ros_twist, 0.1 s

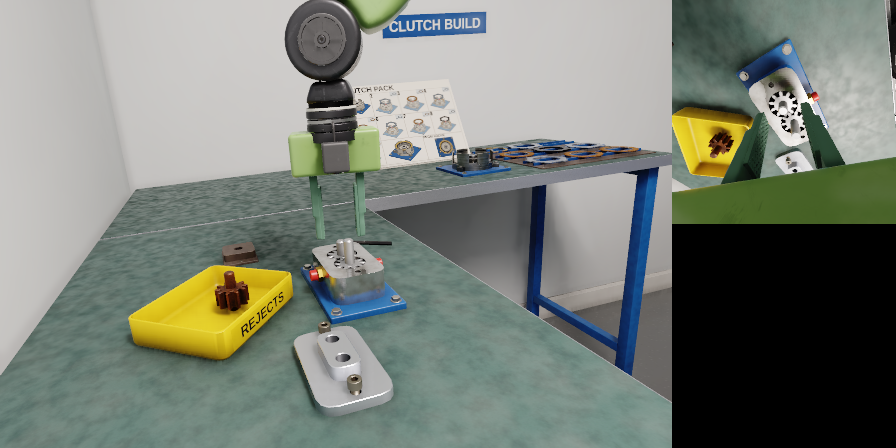R 945 2 72, 0 0 -100, -99 -13 0, 42. Base. Camera 886 571 260, 11 -95 -29, -99 -9 -8

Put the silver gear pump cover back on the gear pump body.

twist: {linear: {x: -0.010, y: 0.171, z: 0.042}, angular: {x: 0.00, y: -0.03, z: 0.17}}
gripper: {position: 0.042}
cmd_vel: {linear: {x: 0.000, y: 0.000}, angular: {z: 0.00}}
